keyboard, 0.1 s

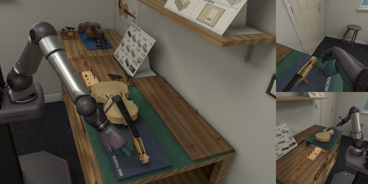R 21 672 685, 51 81 28, 46 1 -89, 20, tips 15 29 124, 23 64 125, 6 64 125, -10 40 66, -22 39 60. Base. Camera 775, 4 52 86, 100 -8 0

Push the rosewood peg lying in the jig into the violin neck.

> d1 f6 w1 i1 e2
